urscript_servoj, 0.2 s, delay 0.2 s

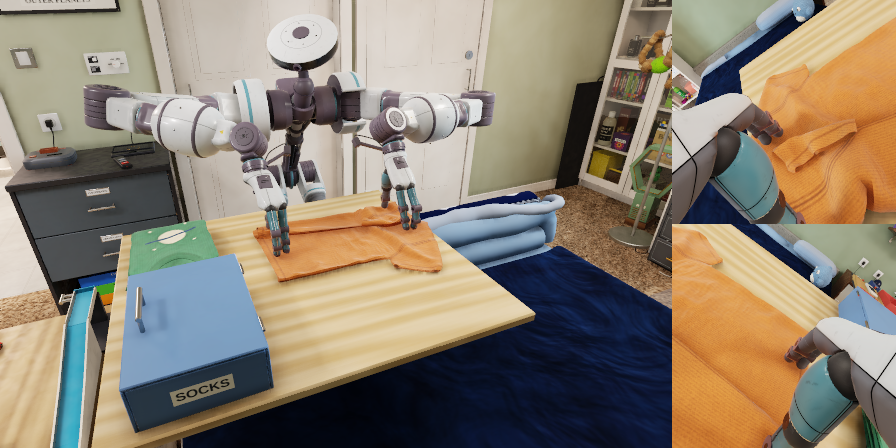R joints -26 119 63 122 64 -62 67, 724 -243 889, 1 0 -100, 100 3 1, 119, tips 21 -13 152, 30 128 154, 5 130 155. L joints 129 48 -88 121 58 -83 78, 721 106 887, -1 -1 -100, -100 -3 1, 119, tips 21 13 152, 30 -130 153, 6 -130 154. Torso joints 268. Base. Camera 1668 -394 1407, -84 28 -46, 33 94 -2
servoj([-0.4595, 2.0770, 1.0928, 2.1294, 1.1247, -1.0802, 1.1658]) # right
rq_move(0) # right
set_thumb([0.021, -0.013, 0.152]) # right
set_index([0.030, 0.128, 0.154]) # right
set_middle([0.005, 0.130, 0.155]) # right
servoj([2.2498, 0.8295, -1.5336, 2.1206, 1.0083, -1.4508, 1.3531]) # left
rq_move(0) # left
set_thumb([0.021, 0.013, 0.152]) # left
set_index([0.030, -0.130, 0.153]) # left
set_middle([0.006, -0.130, 0.154]) # left
set_torso([0.268])
set_base([0.000, 0.000, 0.0000])

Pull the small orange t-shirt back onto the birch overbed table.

servoj([-0.4633, 2.0773, 1.0895, 2.1299, 1.1180, -1.0765, 1.1696]) # right
set_index([0.030, 0.130, 0.154]) # right
servoj([2.2459, 0.8297, -1.5349, 2.1209, 1.0036, -1.4488, 1.3544]) # left
set_base([0.000, 0.000, 0.0002])
